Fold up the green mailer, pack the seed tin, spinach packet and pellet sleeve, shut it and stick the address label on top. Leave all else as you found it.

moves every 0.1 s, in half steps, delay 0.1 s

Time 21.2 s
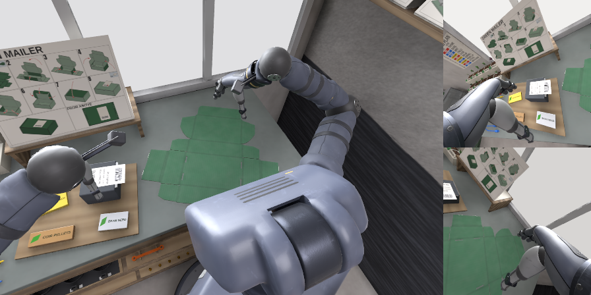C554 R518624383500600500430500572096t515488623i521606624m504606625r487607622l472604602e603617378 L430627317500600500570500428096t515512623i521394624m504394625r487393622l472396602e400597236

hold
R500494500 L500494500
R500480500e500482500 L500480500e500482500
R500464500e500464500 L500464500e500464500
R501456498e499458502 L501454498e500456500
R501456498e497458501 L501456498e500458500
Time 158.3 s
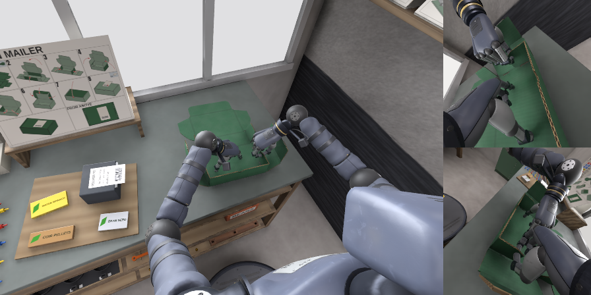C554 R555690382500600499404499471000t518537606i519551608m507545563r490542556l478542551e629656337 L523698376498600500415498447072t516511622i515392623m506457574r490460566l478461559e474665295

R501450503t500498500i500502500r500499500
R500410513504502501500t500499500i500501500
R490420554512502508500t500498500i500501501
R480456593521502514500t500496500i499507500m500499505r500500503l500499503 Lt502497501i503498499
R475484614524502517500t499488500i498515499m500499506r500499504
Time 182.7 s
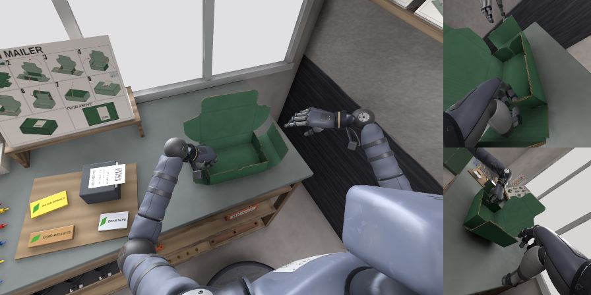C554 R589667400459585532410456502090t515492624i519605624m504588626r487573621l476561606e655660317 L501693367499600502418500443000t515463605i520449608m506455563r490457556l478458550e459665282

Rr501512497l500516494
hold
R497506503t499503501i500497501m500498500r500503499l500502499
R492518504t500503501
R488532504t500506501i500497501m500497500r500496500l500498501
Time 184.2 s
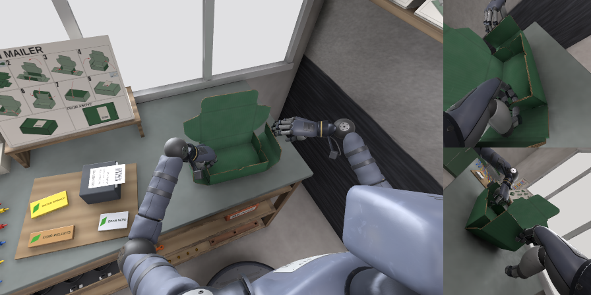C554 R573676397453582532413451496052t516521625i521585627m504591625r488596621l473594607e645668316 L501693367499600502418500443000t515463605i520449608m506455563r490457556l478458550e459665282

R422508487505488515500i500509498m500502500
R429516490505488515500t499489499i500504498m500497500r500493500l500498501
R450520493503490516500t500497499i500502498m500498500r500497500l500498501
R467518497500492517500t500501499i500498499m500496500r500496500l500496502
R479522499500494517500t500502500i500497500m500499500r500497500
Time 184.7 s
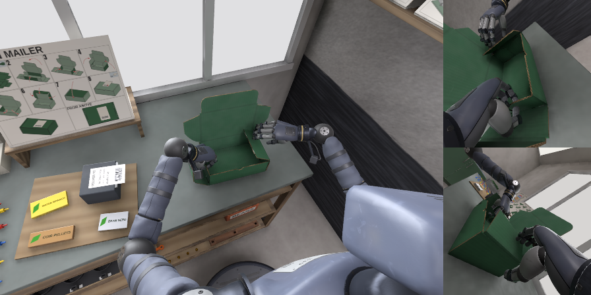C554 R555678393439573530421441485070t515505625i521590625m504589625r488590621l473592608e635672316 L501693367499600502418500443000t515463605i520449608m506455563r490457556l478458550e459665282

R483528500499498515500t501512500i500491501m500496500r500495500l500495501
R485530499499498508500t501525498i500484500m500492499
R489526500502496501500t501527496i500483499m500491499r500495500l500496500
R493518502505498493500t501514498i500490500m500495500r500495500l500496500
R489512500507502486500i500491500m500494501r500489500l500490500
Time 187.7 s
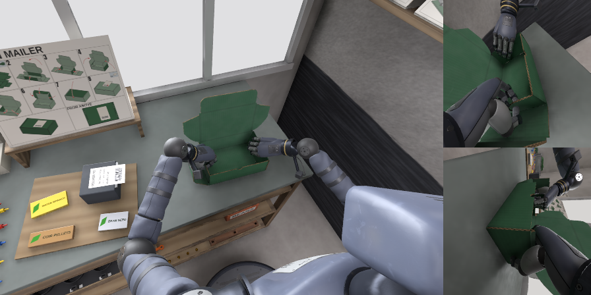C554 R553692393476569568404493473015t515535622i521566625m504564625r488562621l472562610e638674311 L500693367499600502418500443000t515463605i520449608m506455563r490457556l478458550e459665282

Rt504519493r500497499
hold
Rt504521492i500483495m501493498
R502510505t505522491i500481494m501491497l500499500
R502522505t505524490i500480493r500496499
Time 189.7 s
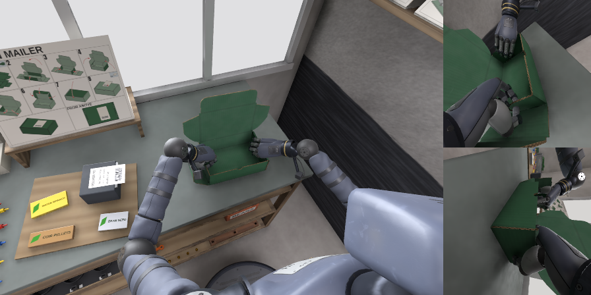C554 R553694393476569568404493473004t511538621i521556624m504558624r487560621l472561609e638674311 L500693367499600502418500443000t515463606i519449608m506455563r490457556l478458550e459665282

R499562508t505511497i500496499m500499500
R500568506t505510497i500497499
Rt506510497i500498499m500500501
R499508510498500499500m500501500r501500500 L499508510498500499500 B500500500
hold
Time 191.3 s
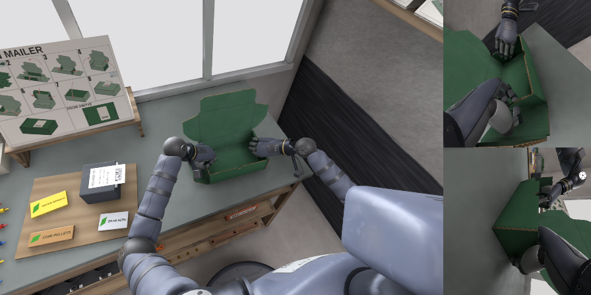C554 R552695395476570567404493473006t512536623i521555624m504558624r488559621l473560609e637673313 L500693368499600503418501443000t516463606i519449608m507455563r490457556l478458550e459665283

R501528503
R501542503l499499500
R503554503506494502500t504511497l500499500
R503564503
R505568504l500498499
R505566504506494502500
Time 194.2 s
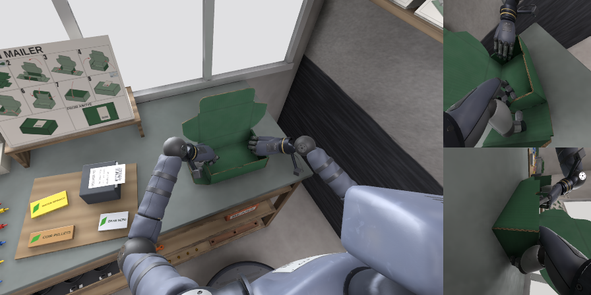C554 R552695396474570567405493470006t514535624i521555625m504557625r487559621l472559610e637672315 L500693368500600502418501443016t517475607i517432608m507456568r490459562l479461557e459665283

Rl500498499 L499448502i499497499m500500505r500500502
L489410500504500499500t499504499i499495499m499500506r500500502
Rm500498499r500499500 L463408496515500493500t499503500m500501503r500500502l501500501
L434428489526500486500t499504500i499495500m500501501r500500502
L414456485538496482500m500500499
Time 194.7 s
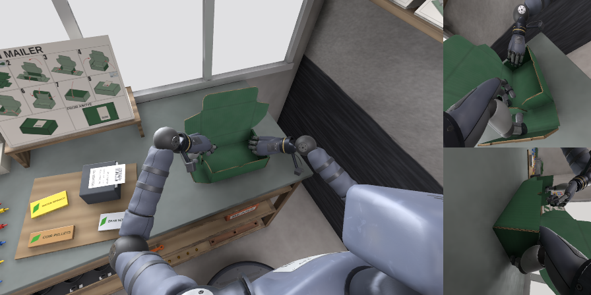C554 R552695396473570566405492469006t514536624i521555625m504557625r487559621l472558609e637672315 L493674367505599514418512444024t516480606i516426607m506456576r490460565l479461560e452661280

L414482485546490478500t499505500i500496500
L437508486547480481500t500503500m500500499
Rt502512496r500499500 L464522489541476487500e524548402
L485518495523486495500
hold
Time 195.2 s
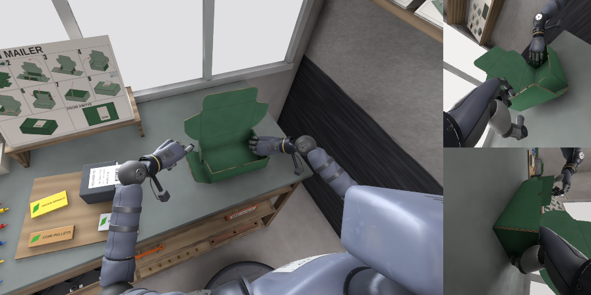C554 R552695396473569567405492469006t515536624i521555625m504557625r487558622l472558609e637672315 L478673364512586550430543443029t516484607i516422608m506456574r490460566l479461560e451670256

Rr500498499 L499504504500498500500
hold
Li499500501
Lt501503505i499496507m500500506r500501502
Lt502510513i501486515m499495524r499501519l501502508
Lt498520516i504477515m498470544r498487543l500496531
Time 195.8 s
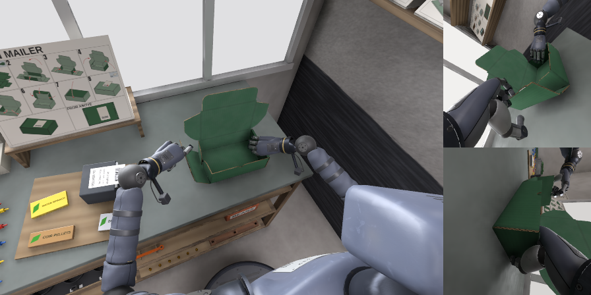C554 R552695396473570567405492469006t515536624i521555625m504557625r487558621l472558609e637672315 L478673364512586550430543443032t517486609i515419612m506457578r490460567l479461560e451670255

Lt497523511i505479509m498448543r496450553l496469547
Lt499518504i504488502m498449526r498435536l493441536
Lt500508500i502496500m501464507r499447512l494443513
Rr501499500 Lt500503500m501473500r501477499l496464495
Li500505502m501478498r500491498l499485494
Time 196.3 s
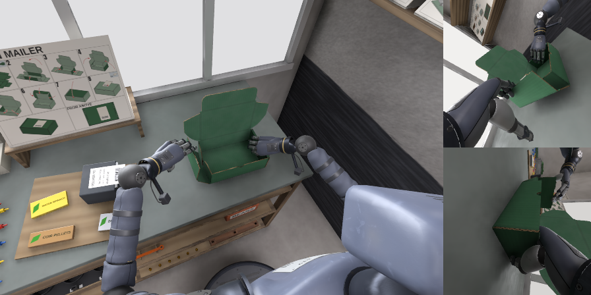C554 R552695396473570567405493469006t515536624i521555625m504557625r487558621l472558609e637672315 L478673364512586550430543443096t516511623i522390623m503406626r487398623l473406607e451670255

Lm501478496
Lt500501500i499507503m501483496l499497498
Lm501492498l500499499
Lm500506501
Lm500510502
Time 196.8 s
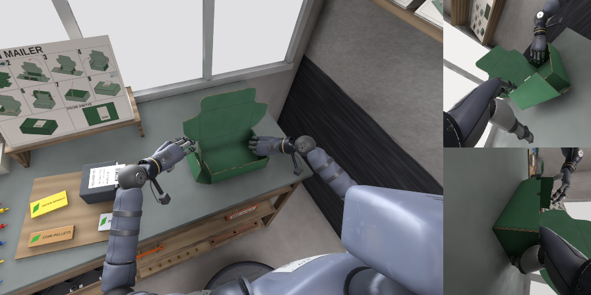C554 R552695396473570567405493470006t515535624i521555625m504557625r488558622l472558609e637672315 L478673364512586550430544443096t515512623i521396625m505383623r487393621l473398604e451670255

L499504502t500497501i500503501m500513502r500504500l499499500
L493510502
L487516500t500494502m500506501r500505500l499501501
L485518499i500501500m500501500r500506500l500503502
L485520499t500491502i500504501m500501500
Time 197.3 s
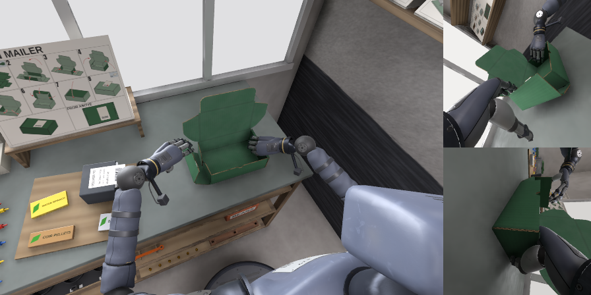C554 R552695396474570567405493470006t515535624i521555625m504557625r488558622l472559609e637672315 L477675364512586550430544443096t515509624i521398625m504397625r487397621l472398604e451670254

L487520502i500503501r500503500
L492516504500500500500t500494501i500504501m500501500r500501500l500501501
L510512508502502501500t500497500m500501500r500501500
L529504514504504499500t500498500m500501500
L541496521507504498500t500498500i500501500m500502500r500502500
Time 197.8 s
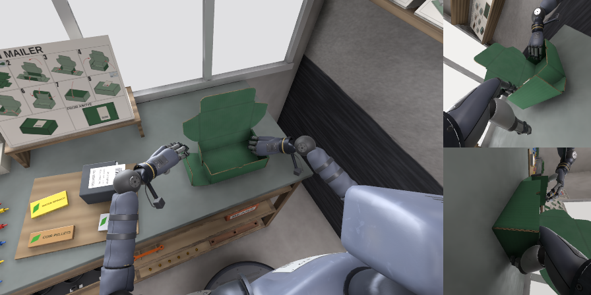C554 R552695396474570567405493470006t515535624i521555625m504557625r488558622l472559609e637672315 L475679364513585552430545444084t515499626i520402626m504398625r487402621l472403606e453671254

L548494526508506496500t500496500i500502500m500502500l500499500
L555496530511510493500t500495500i500503500m500503500l500499500
L559504531513514492500t500494500i500503500r500502500l500501500
L558512533514514490500t500494500i500504500m500503500r500503500l500502501
L553518529514512490500t500494500i500504500m500504500r500503500l500502501
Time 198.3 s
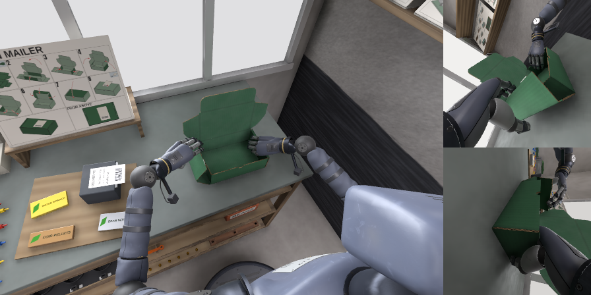C554 R552695396473570567405493470006t515535624i521555625m504557625r488558622l472559609e637672315 L490678371523578559428554456074t515493626i520406627m504401625r487404621l473405607e460675261

L541520523512508489500t500493499i500505500m500504500r500504500
L528522516511506487500t501491499i500505500m500505500l500501500
L519526513508504488500t502488499i500506500r501504501l500502501
L514528509505502491500t504484499i500507500m499506500l500502501
L512528508502504494500t507481499i500508500r500502500l500502501
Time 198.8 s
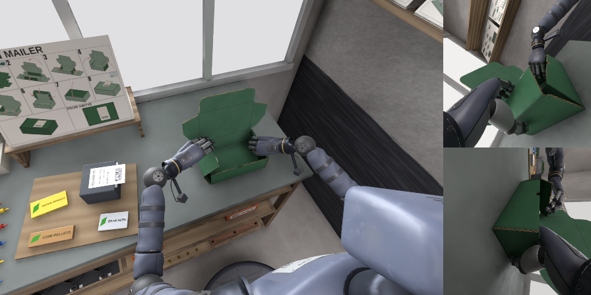C554 R552695396474569567405493470006t514535624i521555624m504557625r488558622l472559609e637672315 L498681376533569565431565467074t512495625i520409626m505404625r487407621l472407608e467678263

L512526508500506500500t509479499m499506500
Rl500499500 L514520509499502508500t510478500
R502516501 L514516507500500513500t511477500i500507501m500506500
L513514507499498515500t511477499i500508501
L511514506498498516500t512477499i500509501r501503500
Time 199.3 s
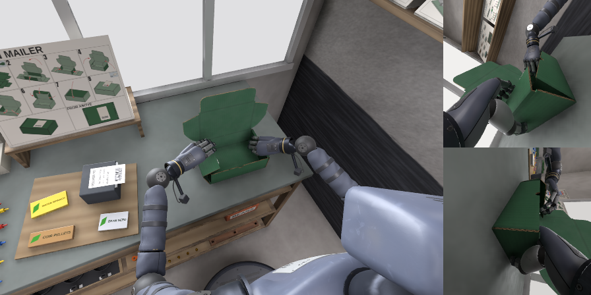C554 R552695396474569567405493470006t515534624i521554624m504556624r488558621l472558609e637672315 L499685377529570565427561468069t510492624i520411626m504405625r487408621l472409609e468678263

L511516504498498518500t512476498i500509500m499506499
L509518503499498521500t511476498i499509500
L509516503499496521500t511472495i499513499m499510499r500505501l500504500
L510514501497496520500t510471494i500514499m499511499r500506500l500506500
L508514501499498521500t510470493i500514498m499513499r500507500l500506500
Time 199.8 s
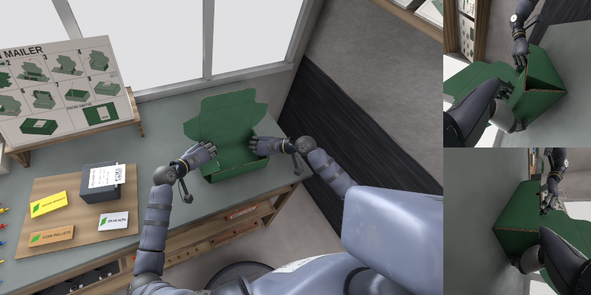C554 R552695396474569567405493470006t515534624i521554624m504556624r488558621l472558609e637672315 L499688377509576565416541464058t513486624i520418626m504410625r488413622l473412609e465677264

L506516500499498521500t510469493i500513499m499513499r500504500l500504500
L504518499497496520500t509468492m500511499r500505500
L503522497496496522500t508467492r501506500
L501524496496498522500t507467491i500511499r502507500e510506497
L499526496497498520500
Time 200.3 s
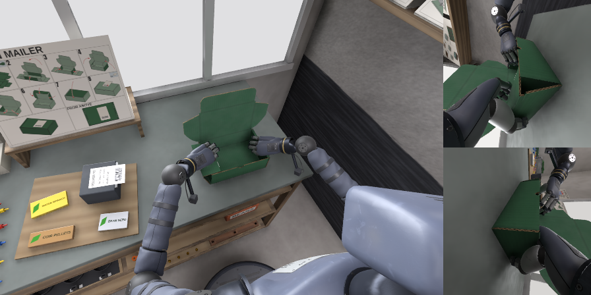C554 R552695396474569567405493470006t514534624i521554624m504556624r488558621l472558609e637672315 L499689377492575566410524462049t517483624i520421625m504417625r485412620l473418609e465677264

L499528496496496522500t504467491i500512499r504509501
L500530494496496522500t500468490i501515498m500507499r503507501
L498534493497496520500
R498516499 L496536494498496518500t499467489i501515498m500506499
hold
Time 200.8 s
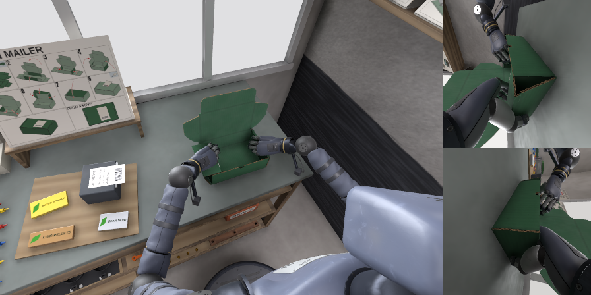C554 R552695396473569567405493470006t514534624i521554624m504556624r488558622l472558609e637672315 L498689377480569569408512462043t521480624i519424624m504420624r484412620l473418609e466678263

L496536494
hold
hold
L497522497498498506500t498478495i501509500m500504500r502505501
L501510498499498502500t500495499i500502500m500501500r501501500
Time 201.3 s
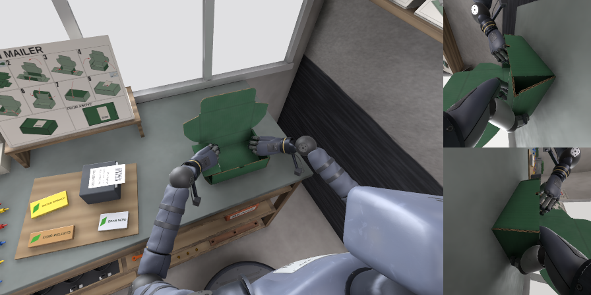C554 R552695396473569567405493470006t514534624i521554624m504556624r488558622l472559609e637672315 L498689376480569570408512462043t521480624i519424624m504420624r484412620l473418609e466678263

L508506501498496495500t500501500i500499500m500499500r500499500l500499500
L515504501498494489500t500499500
L512498502499494478500t500499500i500499500m500498500r500497500l500498500
L504494501502494471500t501498500i500498500m500498500r500496500l500497500
Rr500498499 L497490501503494467500t500506500i500491501m499491500r501490501l500491499
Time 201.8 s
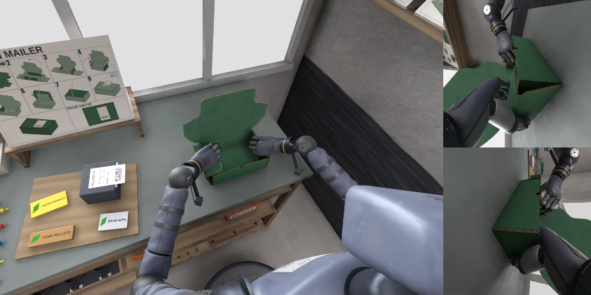C554 R552695396473569567405493469006t514535624i521554624m504557625r488558622l472559609e638672315 L501688376490572568413527459055t519489625i519420624m505417625r483410619l472415609e467679262

L494486504502494465500t499505499i501491501m499491500r502495501l500494500e507506486
L494484506502494465500t497508499i501487501m499487500r504492501l500495499
Rr500499500 L494484506503496467500t496506499i502491500m500492500r504492501
L494482504505498468500t496507500i501496500r504491501l500498499
L494484504505498468500t497508500i501499500r502493500l500497499
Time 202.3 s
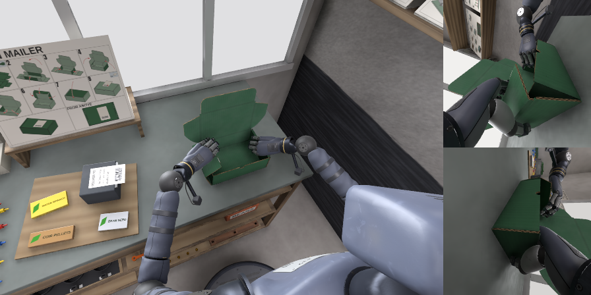C554 R552695396473569567405492469006t514535624i521554624m504557625r488558622l472559609e638672315 L500682377511570571428555458080t515500624i521405625m504403625r488396621l472408608e468680258

Rr500498499 L496486505506500472500m500501500r500501500
L501486504504502476500t499505500i500499501l500495498
L504488506503502480500t499501500r499506500
L508492507502504484500t500499500r500506500
L510496508500504489500t501496501r500507500
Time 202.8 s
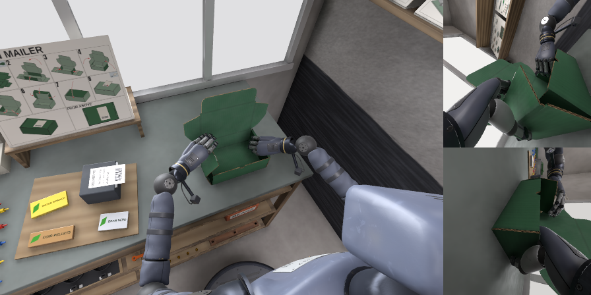C554 R552695396472569567405492469006t514535624i521554624m504557625r488558621l472559609e638672315 L501678378527563573441571461089t513508623i521404626m504404625r488399621l472403606e471681258

L507498509t501495501
Rr500499500 L506500506498502499500t502494501
Lt502492502m500502500r500506500l500504502
Lt502488502i500502500m500503500
Rr500498499 Lt502484503i500504501m500505501
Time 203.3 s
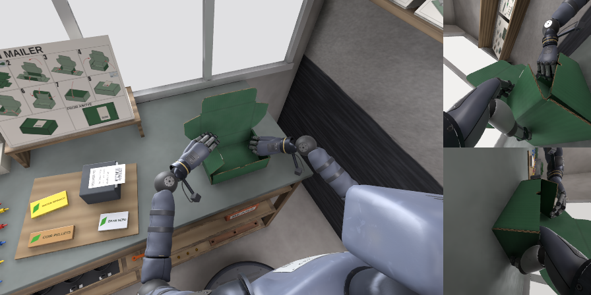C554 R552695396472569567405492469006t514535624i521554624m504557625r488558622l472559609e638672315 L502678378529563572442571462089t513508623i521404626m504404625r488405621l472405607e471681260

L501502503501500498500m500505500r500502500
L501498498507500487500
L498494495511500476500t502483502i500503500m500506500r500502501
L498494495511504474500t503473502i500508500m500508500
L501498496512506477500t504462500i499513500m500511499
